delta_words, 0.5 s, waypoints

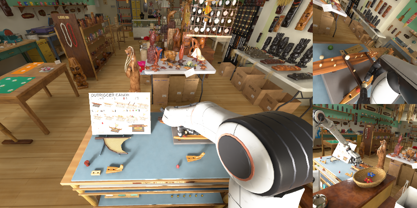R 195 659 524, 6 100 4, 85 -7 51, 10, tips 24 44 155, 25 89 157, 9 63 100, -14 57 88, -31 57 78. Base. Camera 758, 0 62 78, 100 0 0

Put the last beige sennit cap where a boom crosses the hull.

R left 5 up 30 away 20 ccw 14 close 1t500500500i500499500m500499505r500500506l501498506 B500500500
